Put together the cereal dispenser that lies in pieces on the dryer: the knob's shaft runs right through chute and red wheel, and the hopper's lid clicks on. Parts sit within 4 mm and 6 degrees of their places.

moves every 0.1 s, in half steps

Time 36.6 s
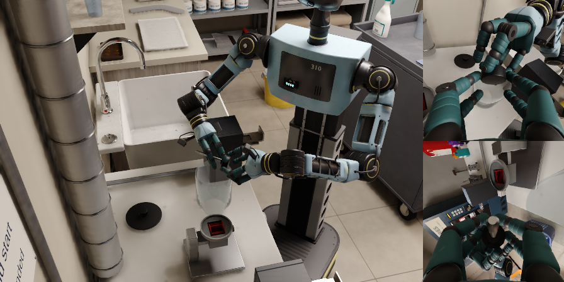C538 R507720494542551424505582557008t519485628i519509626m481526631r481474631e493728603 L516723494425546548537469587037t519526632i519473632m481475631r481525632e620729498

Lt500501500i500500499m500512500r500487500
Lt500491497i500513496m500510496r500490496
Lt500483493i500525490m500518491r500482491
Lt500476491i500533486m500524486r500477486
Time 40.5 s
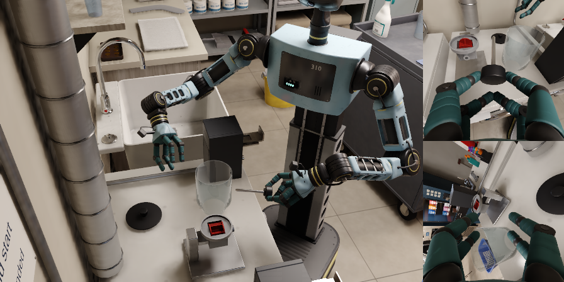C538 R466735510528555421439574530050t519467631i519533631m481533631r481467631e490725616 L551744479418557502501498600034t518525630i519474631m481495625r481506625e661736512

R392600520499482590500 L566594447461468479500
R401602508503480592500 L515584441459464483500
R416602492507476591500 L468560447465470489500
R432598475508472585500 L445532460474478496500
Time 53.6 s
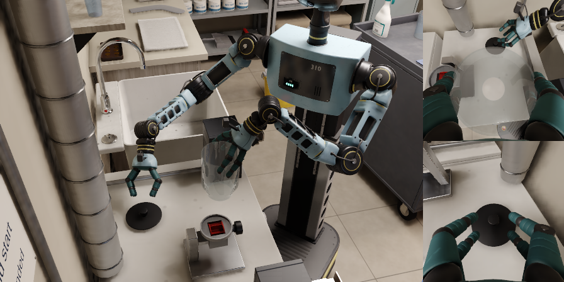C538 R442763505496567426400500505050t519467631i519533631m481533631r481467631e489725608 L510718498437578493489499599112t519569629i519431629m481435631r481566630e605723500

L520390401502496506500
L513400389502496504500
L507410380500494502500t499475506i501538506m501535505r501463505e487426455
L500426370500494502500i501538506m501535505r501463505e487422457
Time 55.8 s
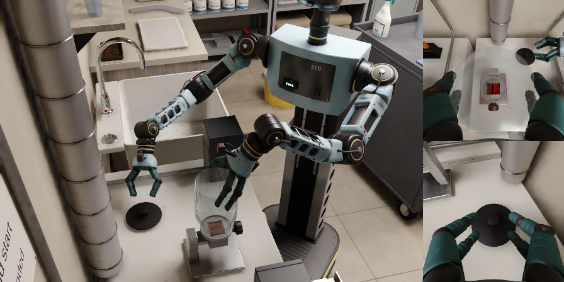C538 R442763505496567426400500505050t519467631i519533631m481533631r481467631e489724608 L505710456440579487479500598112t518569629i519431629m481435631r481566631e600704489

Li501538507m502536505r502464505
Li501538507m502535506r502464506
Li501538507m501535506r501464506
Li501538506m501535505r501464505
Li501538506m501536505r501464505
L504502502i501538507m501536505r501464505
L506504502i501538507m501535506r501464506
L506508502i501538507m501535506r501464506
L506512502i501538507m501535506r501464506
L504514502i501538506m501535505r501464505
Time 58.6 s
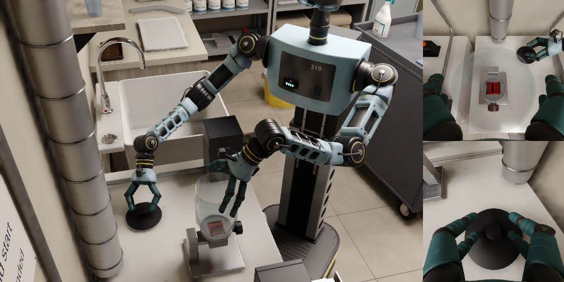C538 R441772495497567426400500505050t519467631i519533631m481533631r481467631e490725596 L506714456440579487479500598112t518586619i519416620m481415619r481585619e602707490

R501514486 L508486503
L516468503m500501500
R502502498 L526446506m500501500
L535432509r500499500
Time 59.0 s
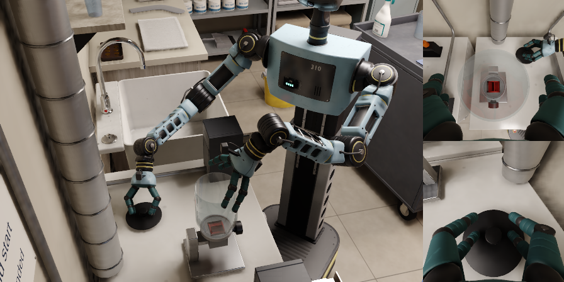C538 R441774494496567426400500505050t519467631i519533631m481533631r481467631e491724594 L508708457439579487479500598112t518585619i519417620m481417620r481585619e602706489

L547432516
L560446525500500498500m500498499
L584482532
L603518538504502496500r500502499e569552491
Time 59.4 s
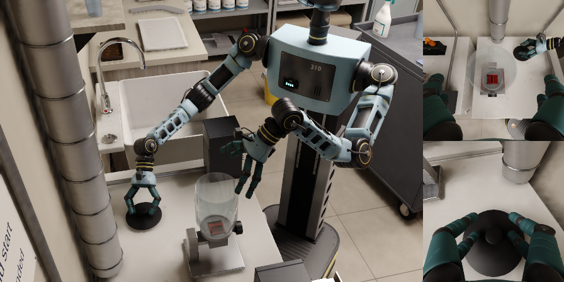C538 R441774494496567426400500505050t519467631i519533631m481533631r481467631e491724594 L518700461440579487479501598112t518585619i519417620m481415619r481583620e605706487

L614542535
L614548527
L595540517
L571530509500500496500
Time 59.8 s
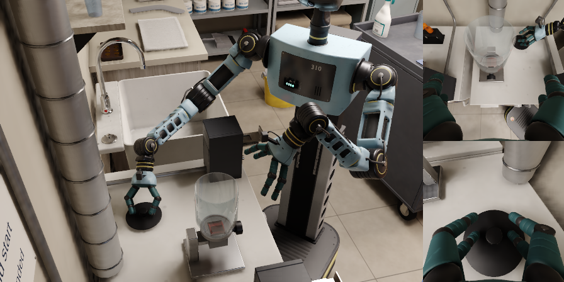C538 R441773494496567426400500505050t519467631i519533631m481533631r481467631e491725594 L535707465440579488480499598112t518585619i519417620m481415619r481585619e619716487

L544518503
L522510502
hold
hold
hold
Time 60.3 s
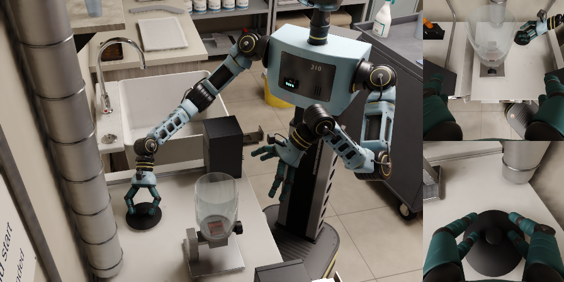C538 R441774494496567426400500505050t519467631i519533631m481533631r481467631e491724594 L539708465441580488480500598112t518585619i519417620m481415619r481585619e623719488

hold
hold
hold
L500502502
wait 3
Rt500506500i500494500m500494500r500506500
Rt500512500i500488500m500488500r500512500
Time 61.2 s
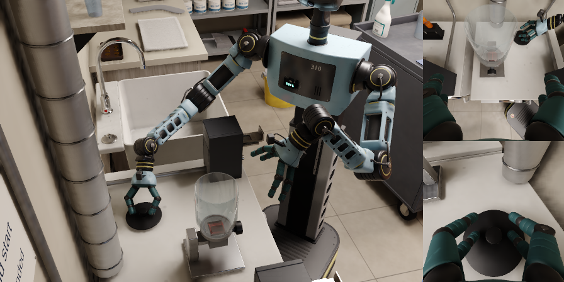C538 R441774494496567426400500505048t519468631i519532631m481532631r481468631e491724594 L539709465441580488480500598112t518585619i519417620m481415619r481585619e623718488

Rt500512500i500488500m500488500r500512500
Rt500505500i500495500m500495500r500505500
Rt500509497i500485495m500486495r500514496
Rt500503500i500496500m500495500r500504500
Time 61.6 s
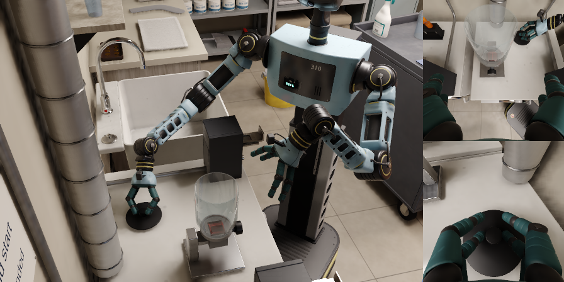C538 R441774494496567426400500505024t519480631i519520631m481521631r481479631e491724594 L539709465441580488480500598112t518585619i519417620m481415619r481585619e623718488

Rt500511496i500483494m500483494r500517494
Rt500519491i500471484m500466483r500533483
Rt500525486i500464475m500458473r500542473
Rt500491504i500513505m500498500r500502500
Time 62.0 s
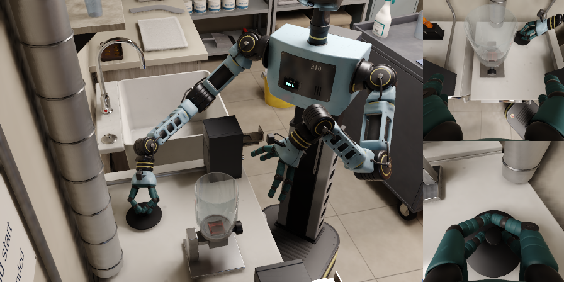C538 R441774494496567426400500505000t519492626i519503624m481519631r481480630e491724594 L539709465441580488480500598112t518585619i519417620m481415619r481585619e623718488

R502498502i500516507m500498501r500502501
R502490502t500489505
R502482502t500495502r500504500
R500474500m500495499r500505499e500500504
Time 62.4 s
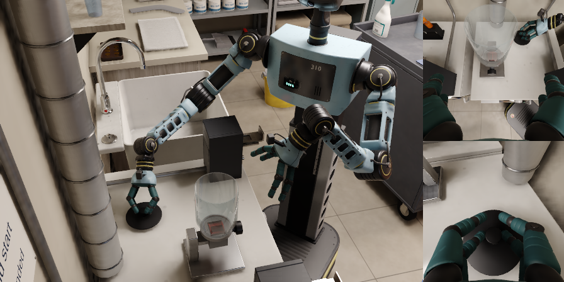C538 R441772494496567426400500505019t519482631i519517631m481521632r481479632e491724594 L539709465441580488480500598112t518585619i519417620m481415619r481585619e623718488

R502472500i500501500r500506499
R502480500m500494499r500507499
Rm500494498
R502496502m500493498r500507498
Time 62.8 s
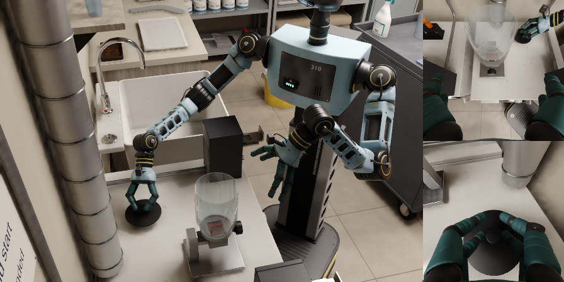C538 R441769494496567426400500505020t519482631i519518631m481521632r481479632e490724595 L539709465441580488480500598112t518585619i519417620m481415619r481585619e623719488

Rm500492498r500508498
Rm500492497r500508497
Rr500509497
R504488500m500491497
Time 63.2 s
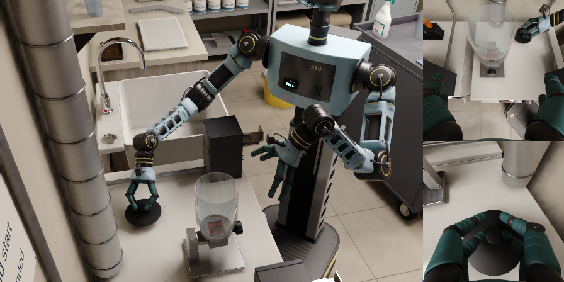C538 R441769494496567426400500505020t519482631i519518631m481521632r481480632e490725595 L539709465441580488480500598112t518585619i519417620m481415619r481585619e623719488

R510470501r500509497
R520438500502500500500m500490497
R534404499504500500500r500510496
R544376497m500489496
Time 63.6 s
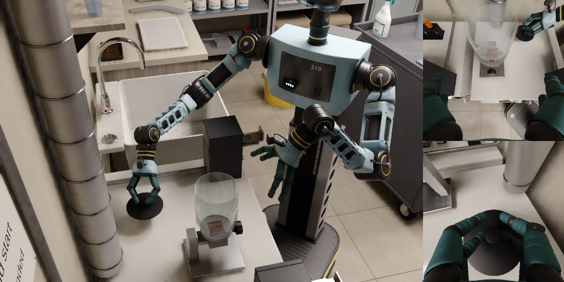C538 R444758494496568427400500505020t519482631i519518631m481521632r481480632e489723598 L539709465441580488480500598112t518585619i519417620m481415619r481585619e623719488

R552360496504500502500r500511496e479478514
R557356492m500488496
R559354490502500500500r500512496
R561354487m500488496
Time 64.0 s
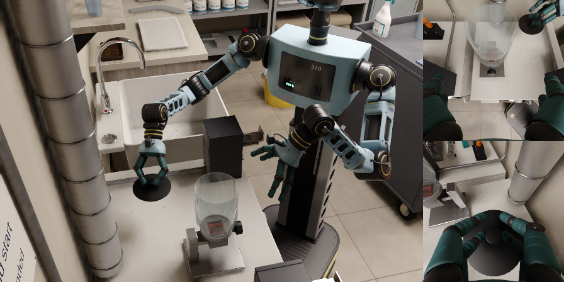C538 R453735492495569428400499506020t519482631i519518631m481520631r481480631e485720600 L539709465441580488480500598112t518585619i519417620m481415619r481585619e623719488

R565356485m500487496
R570360481498498498500r500513496e487466457
R574362478496498498500m500486496
R580366474494498498500r500514495
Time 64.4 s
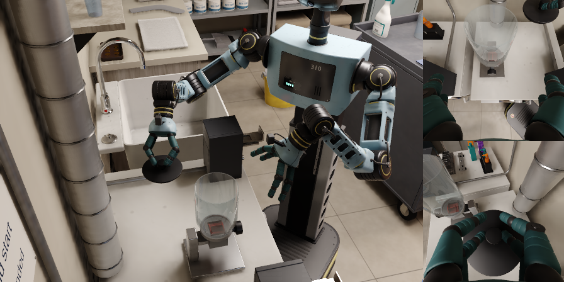C538 R464712489496568427400500506020t519482631i519518631m481520631r481480631e483714594 L539709465441580488480500598112t518585619i519417620m481415619r481585619e623718488

R587370469494496498500
R593378463492496497500m500485495r500515495
R600386457492496497500e510458421
R608406448492496497500r500515495e521462415
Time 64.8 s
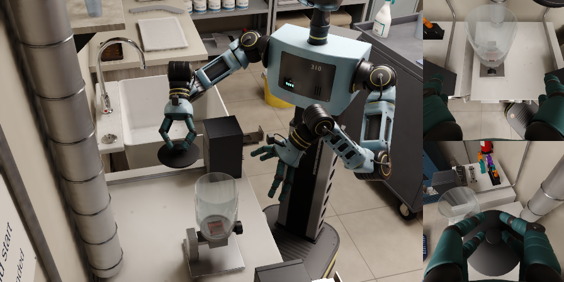C538 R479692483498566425400501504020t519482631i519518631m481520632r481480631e482707583 L539709465441580488480500598112t518585619i519417620m481415619r481585619e623718488

R617428437492498497500m500484495r500516495e531468414
R620464429496498500500e541474415
R616504425502502500500m500483494
R597536433506502502500r500517494
